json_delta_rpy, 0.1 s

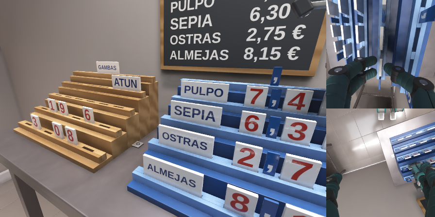R 422 -121 417, 0 0 -100, 0 100 0, 126, tips 0 -75 146, 12 74 147, -12 74 147. L 524 41 174, -8 -2 -100, 96 27 -8, 10, tips 0 14 145, 12 -14 147, -12 -13 146. Base. Head 45 19. Camera 174 66 221, 67 67 -32, 71 -71 0

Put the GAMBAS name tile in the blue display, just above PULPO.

{"left": {"position": {"x": -1.9, "y": 10.9, "z": 14.2}, "rotation": {"roll": 0.2, "pitch": -0.1, "yaw": 0.0}, "grip": 0.09, "middle": {"middle_x": 0.0, "middle_y": -1.0, "middle_z": 0.1}}}
